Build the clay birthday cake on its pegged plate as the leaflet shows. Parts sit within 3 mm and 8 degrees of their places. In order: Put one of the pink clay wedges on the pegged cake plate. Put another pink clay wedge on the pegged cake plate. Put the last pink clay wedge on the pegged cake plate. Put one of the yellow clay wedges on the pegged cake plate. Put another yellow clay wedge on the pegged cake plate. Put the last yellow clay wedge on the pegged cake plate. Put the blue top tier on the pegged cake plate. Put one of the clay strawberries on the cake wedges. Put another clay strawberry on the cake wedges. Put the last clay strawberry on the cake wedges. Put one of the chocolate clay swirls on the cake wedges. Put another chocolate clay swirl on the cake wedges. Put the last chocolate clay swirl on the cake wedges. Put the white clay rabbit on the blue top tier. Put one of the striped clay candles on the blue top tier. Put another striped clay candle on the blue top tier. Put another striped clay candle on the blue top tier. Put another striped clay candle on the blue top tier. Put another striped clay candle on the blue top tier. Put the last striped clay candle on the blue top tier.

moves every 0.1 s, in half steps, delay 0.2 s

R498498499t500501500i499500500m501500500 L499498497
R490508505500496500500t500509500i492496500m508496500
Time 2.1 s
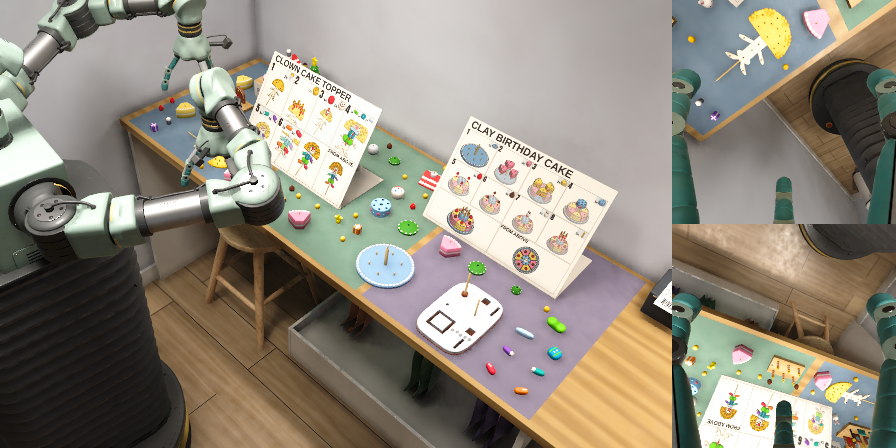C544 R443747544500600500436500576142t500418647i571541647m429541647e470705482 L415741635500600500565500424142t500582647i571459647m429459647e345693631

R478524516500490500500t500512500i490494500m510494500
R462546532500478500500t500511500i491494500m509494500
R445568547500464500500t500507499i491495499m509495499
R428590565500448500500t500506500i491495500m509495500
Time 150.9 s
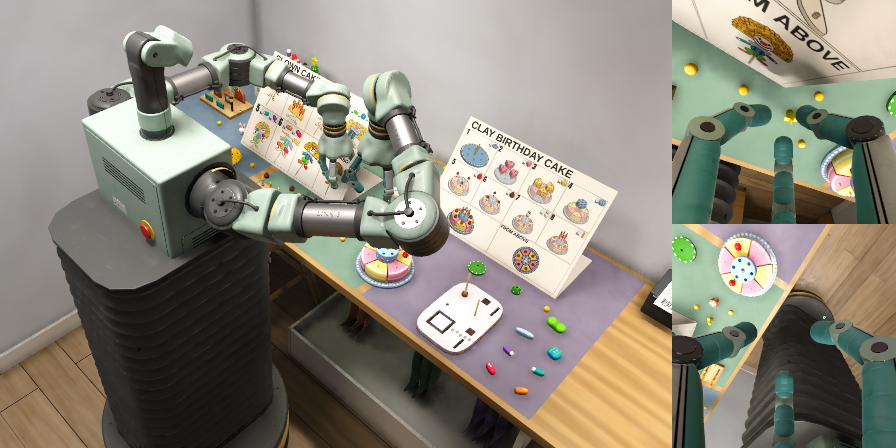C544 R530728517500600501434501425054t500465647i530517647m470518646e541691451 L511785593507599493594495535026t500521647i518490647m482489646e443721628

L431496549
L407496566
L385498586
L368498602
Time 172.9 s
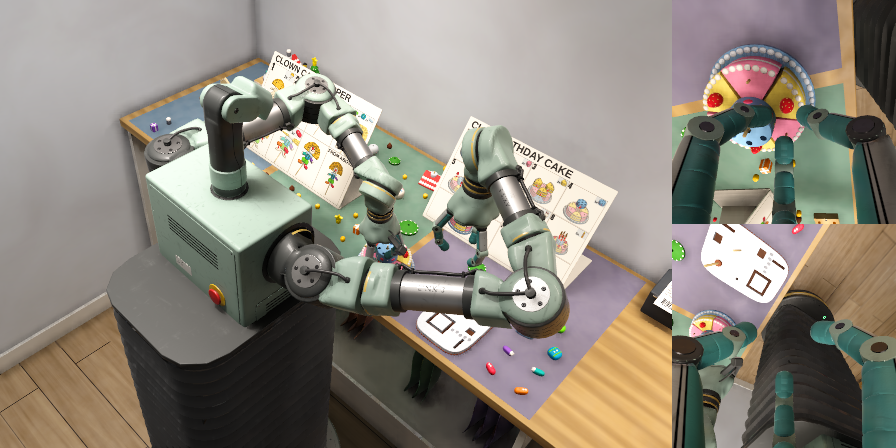C544 R571728476500600501434501425054t500465647i530517647m470518646e582691410 L537787528507599513451515414025t500521647i518490646m482490646e494710576

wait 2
Lt500503501i503498502m497498502
Lt500518504i516491505m484491505
Lt500539505i534480505m466480505
Lt500550500i544474500m455474500
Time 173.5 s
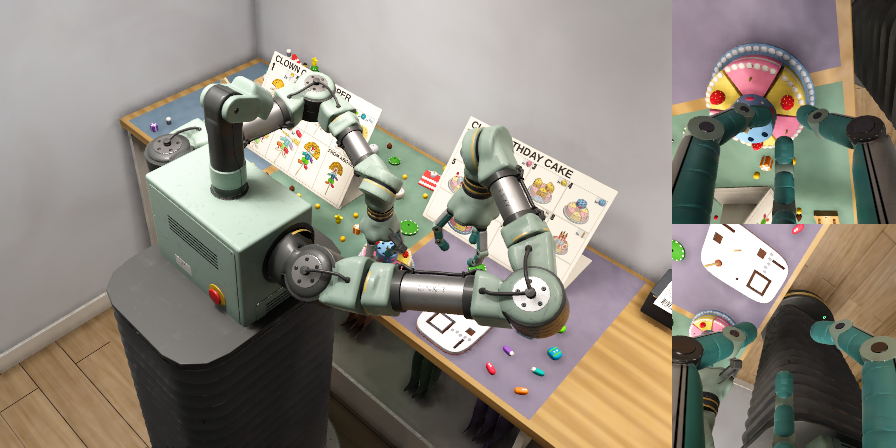C544 R571728476500600500434501425054t500465647i530517647m470518646e582691410 L537787528507599513451515414030t500523648i520489647m480489647e493710576

Lt500540495i537478495m462478495
Lt500523494
hold
hold
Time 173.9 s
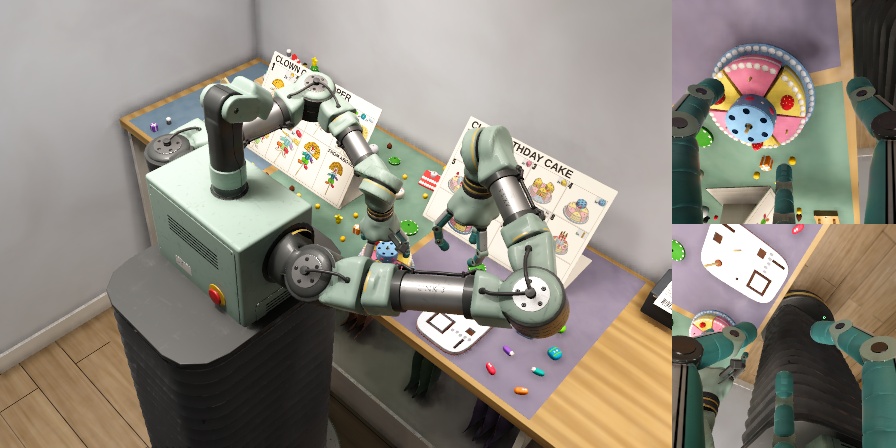C544 R571728476500600500434501425054t500465647i530517647m470518646e582691410 L537787528507599513451515414136t500577648i565462649m434462649e494710576

hold
Li501500500
L489492507499494497500t500487500i493504500m507504500
L477480520499482497500i490506500m510506500
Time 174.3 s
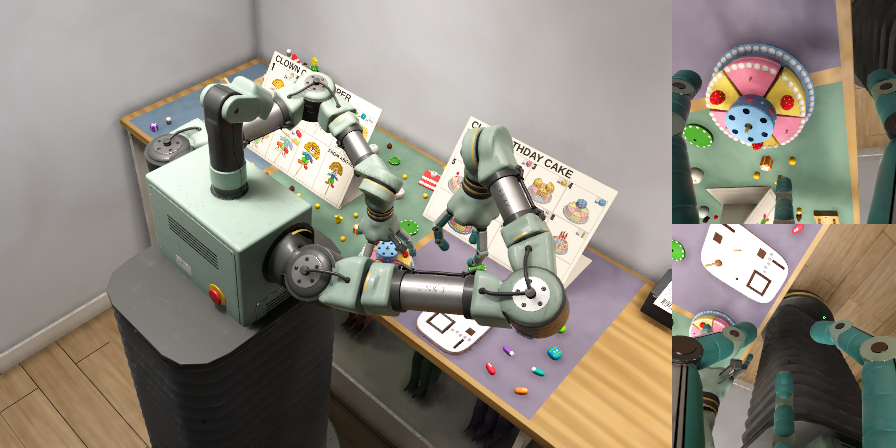C544 R571728476500600500434501425054t500465647i530517647m470518646e582691410 L537787528507599513451515414142t500582646i570459647m429459647e494710576

L457472541496464494500t500489500i490506500m510506500
L435468563494442494500t500493500i491505500m509505500e435504569
L420474583492422493500t500495500i491506500m509505500
L409486596490406492500t500495500i491506500m509505500
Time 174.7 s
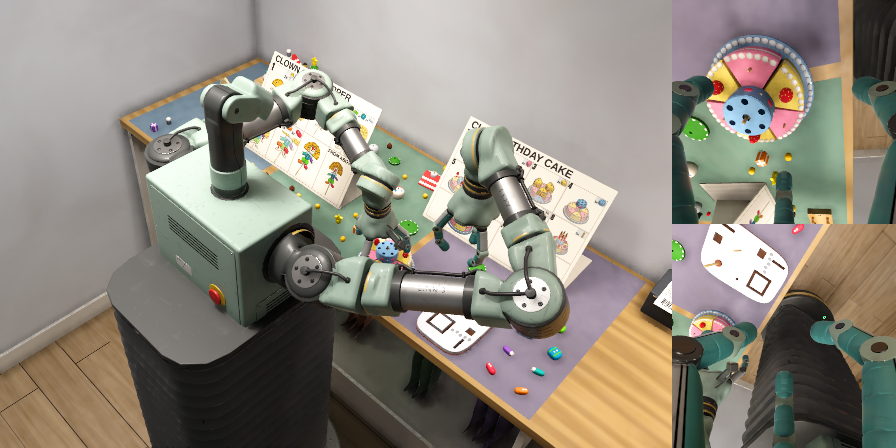C544 R571728476500600501434501425054t500465647i530517647m470518646e582691410 L534785531508599512460514410122t500568647i560465647m440466647e489709581

L408498600490396491500t500495500i491505500m509505500
L410506601490392491500t500493500i490505500m509505500
L416510596490390491500t500492500i490505500m510506500
L421512594490390492500t500492500i490506499m510506500
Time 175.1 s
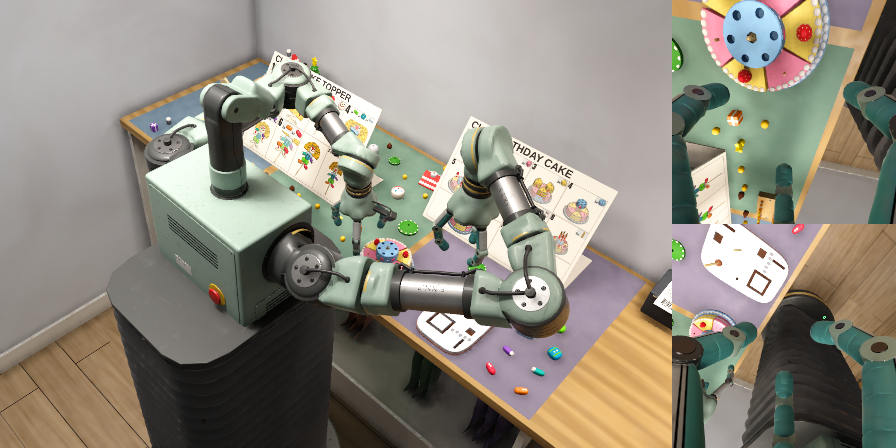C544 R571728476500600501434501425054t500465647i530517647m470518646e582691410 L521783545507599511505510401100t500561647i549472647m451472647e473713595

L423512593490388492500t500492500i490506494m510506495
L428510592490388492500t500492500i490506490m511506490
L430508591492388493500t500492500i489506488m511506487
L432504591492388493500t500489493i490506492m510505491e384540531
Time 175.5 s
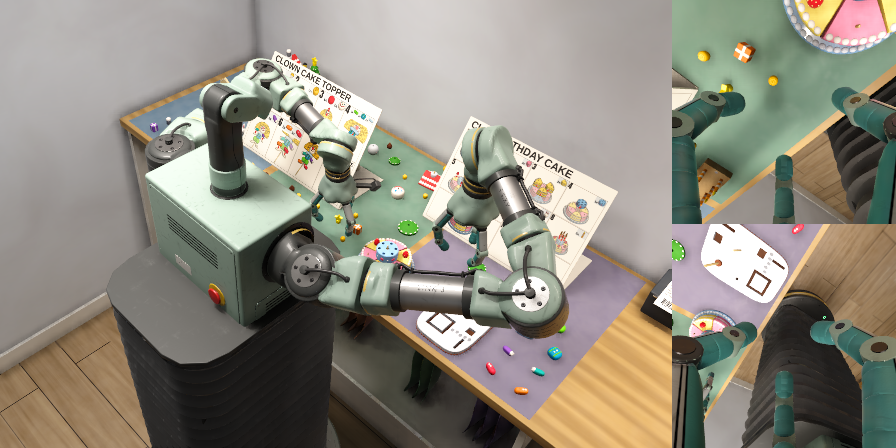C544 R571728476500600501434501425054t500465647i530517647m470518646e582691410 L510785559506599509559504419072t500551647i535480643m464479644e455719604

L435502590491388495500t500488489i491505495m509505495
L436500593491388495500t500488487i492505498m508505498
L440496594493388496500t500489492i495503499m505503499
L440494594493388496500t500492497m503502500
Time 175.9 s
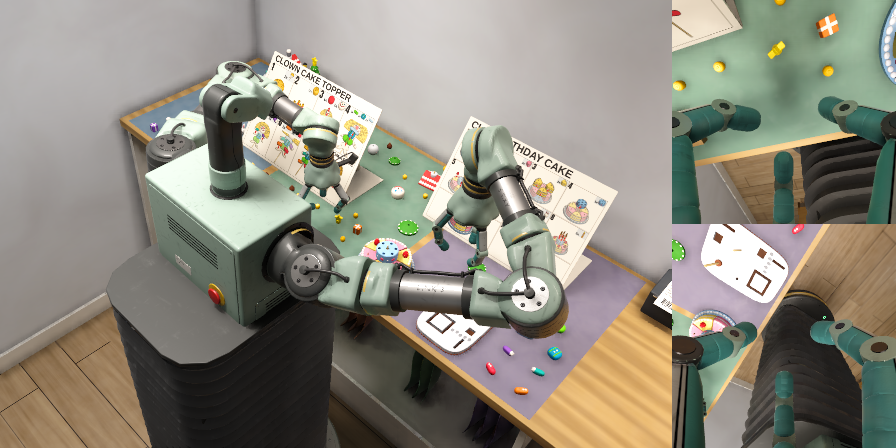C544 R571728476500600501434501425054t500465647i530517647m470518646e581691410 L500786573504600507593498464044t500536638i523487633m477486633e437724609

L442492594493388496500t500494499
L441492596492388497500t500495500
L440490598494388498500t500496500
L440488600494388498500t500497500
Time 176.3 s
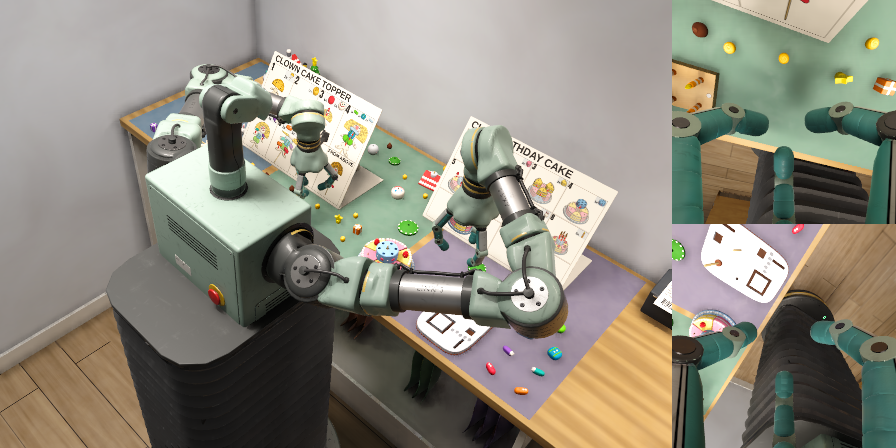C544 R571728476500600500434501425054t500465647i530517647m470518646e581691410 L491785587503600505598496521031t500526633i519489632m480489633e422727610

L437488601494388498500
L434492605494388498500
L427498607496390501500
L419504606496390501500
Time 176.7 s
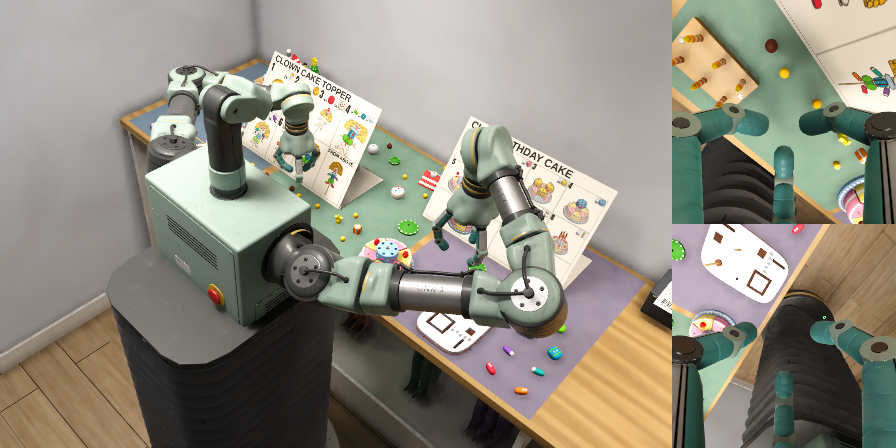C544 R571728476500600500434501425054t500465647i530517647m470518646e581691410 L483784601502600503570496571029t500522633i519489632m481489633e410728609

L415514598496398501500
L415522586497410501500
L422528569497426501500
L433528551499444502500
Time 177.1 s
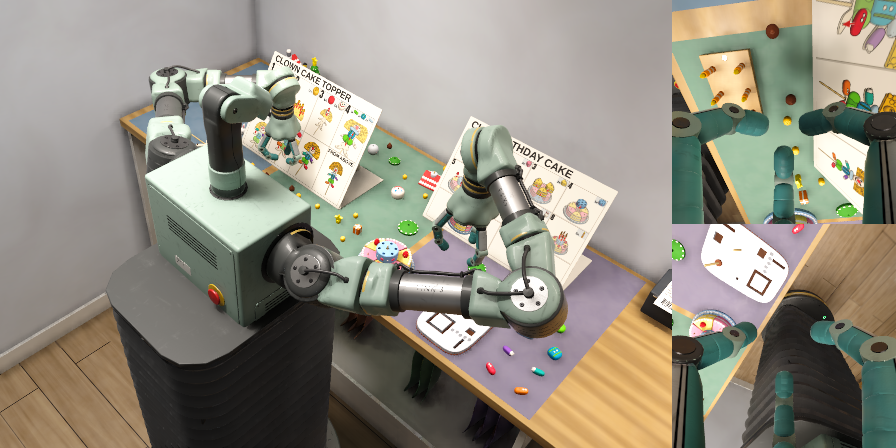C544 R571728476500600500434501425054t500465647i530517647m470518646e582691410 L471785617501600501522499598028t500522633i519489632m481489633e400729606

L451522534499462502500
L469514517500478500500
hold
hold
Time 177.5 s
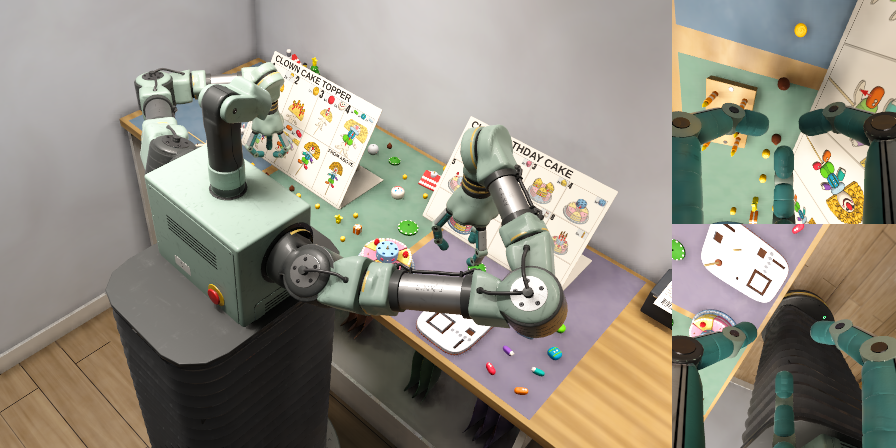C544 R571728476500600500434501425054t500465647i530517647m470518646e581691410 L462789625500600500492500600028t500522633i519489632m481489633e394730604

L498498499
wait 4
L501498498
L501498496
hold
hold
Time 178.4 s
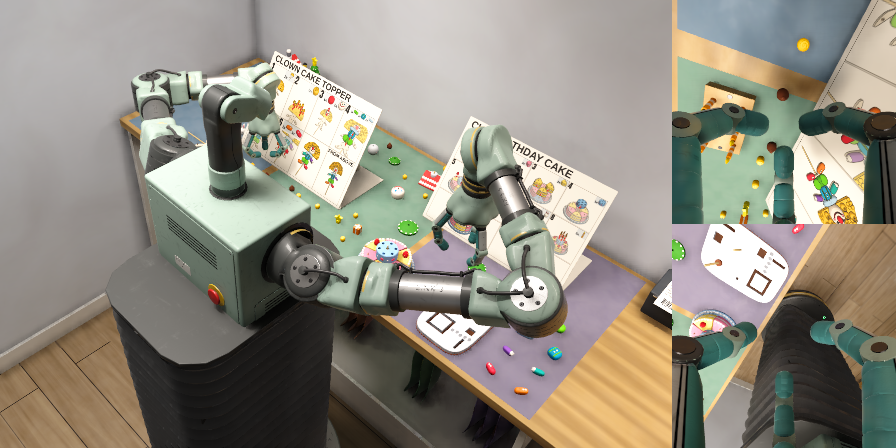C544 R571728476500600500434501425054t500465647i530517647m470518646e582691410 L461790626501600500489500599028t500522633i519489632m481489633e393730604

hold
hold
L499512497
L499528497
L499548497501500503500
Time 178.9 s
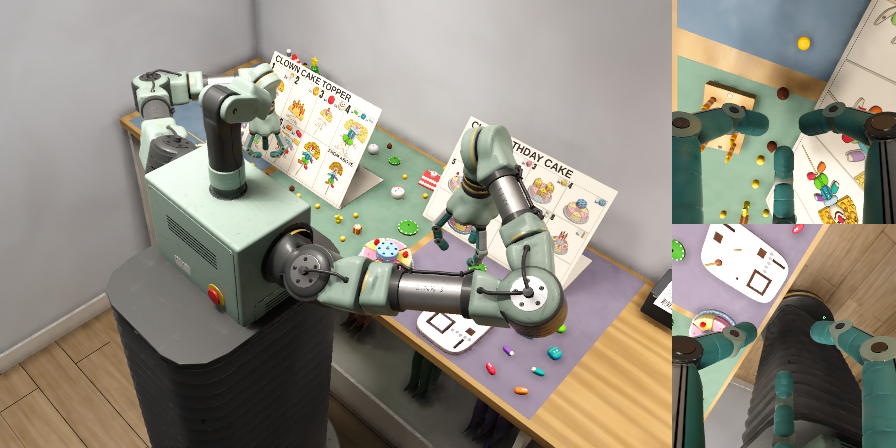C544 R571728476500600500434501425054t500465647i530517647m470518646e581691410 L461790625501600500489500599028t500522633i519489632m481489633e393731604

L499564497
L499572497
L499574497
L499566497
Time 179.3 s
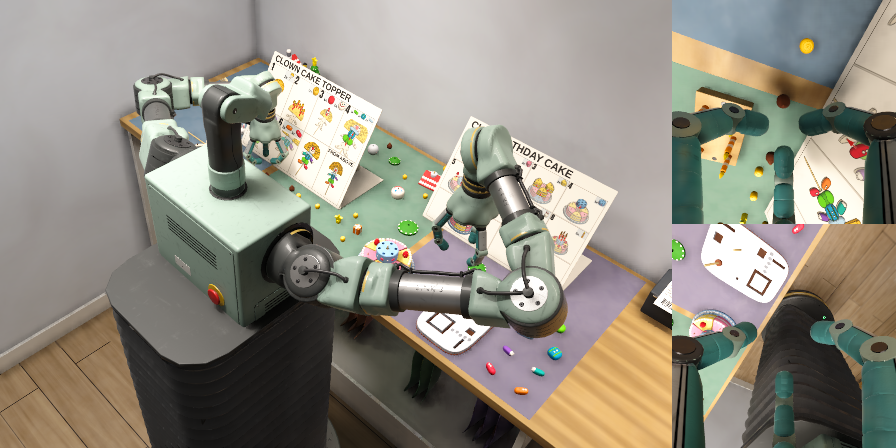C544 R571728476500600500434501425054t500465647i530517647m470518646e582691410 L461799625500600500489500599028t500522633i519489632m481489633e394734604

L499556497
L498544499
L499532497
L499520497
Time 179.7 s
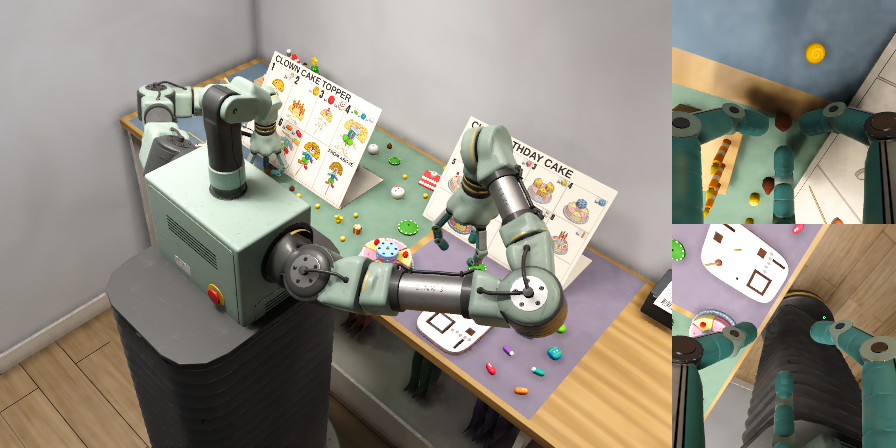C544 R571728476500600500434501425054t500465647i530517647m470518646e582691410 L461808625499600500489500599028t500522633i519489632m481489633e395739603

hold
hold
hold
Lt500496500i497502500m504502500
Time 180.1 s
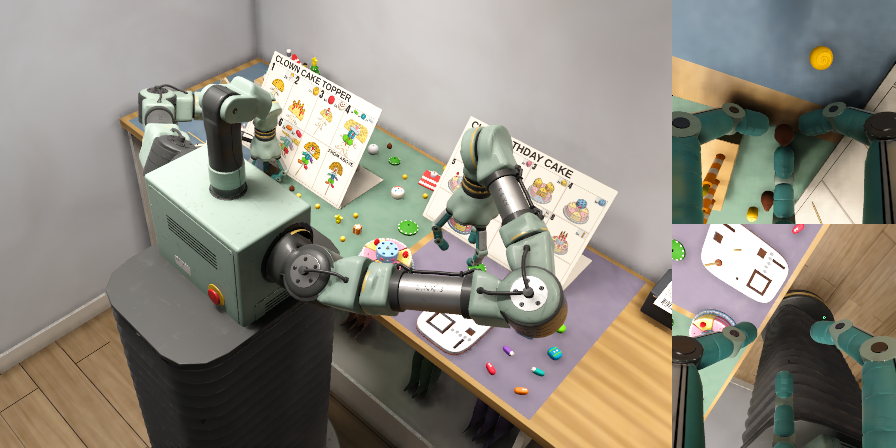C544 R571728476500600500434501425054t500465647i530517647m470518646e582691410 L461811625500600500489500599028t500522633i519489632m481489633e395740603

Li496502500m504503500
Lt500496500i496502500m504503500
Lt500496500i496502500m504503500
Lt500496500i496502500m504502500
Lt500496500i496503500m505502500
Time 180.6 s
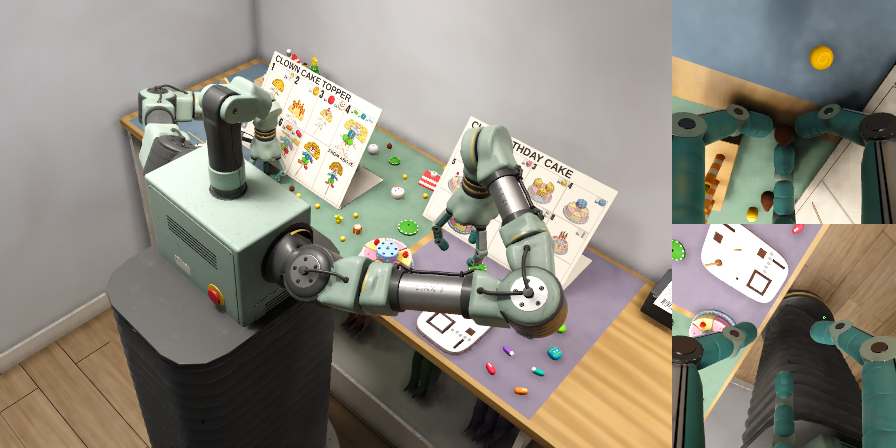C544 R571728476500600500434501425054t500465647i530517647m470518646e582691410 L461811625500600500489500599019t500518633i516491632m485492633e395740603

Lt500496500i496503500m505502500
Lt500500499i499501499m502501499
Lt500498497i496502496m504502496
L498496499i495502496
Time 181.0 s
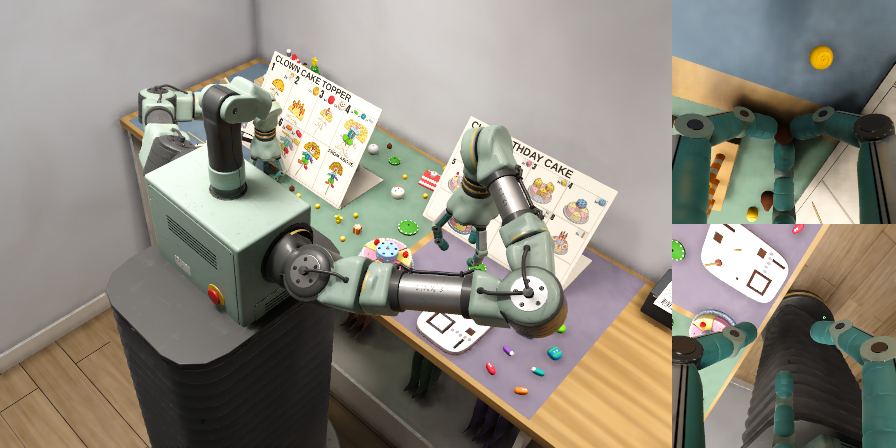C544 R571728476500600500434501425054t500465647i530517647m470518646e582691410 L461811625500600500489500599012t500514633i513493633m488493633e395740603

L500480500i496502497
L501458498t500498499m503502498
L504430493500502500500
L513408481501506498500
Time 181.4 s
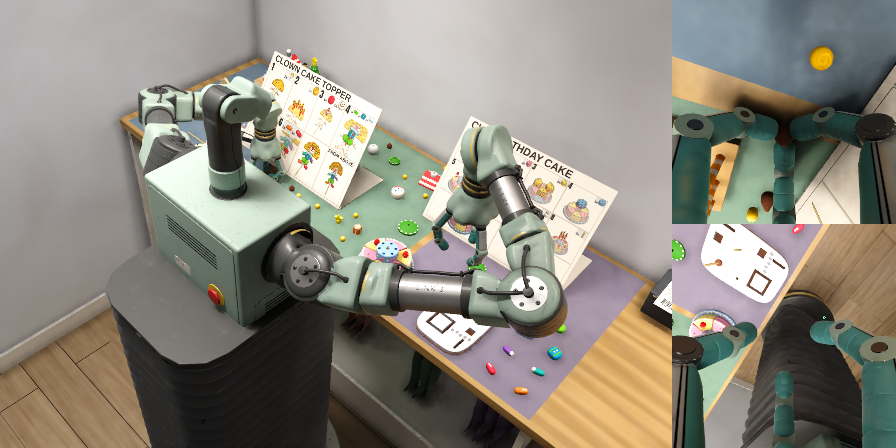C544 R571728476500600500434500425054t500465647i530517647m470518646e582691410 L461810625499600500489500599012t500514632i512493632m488493632e395739603

L538400449499512497500
L565406416499518496500
L593428383500524494500
L608450363500528494500
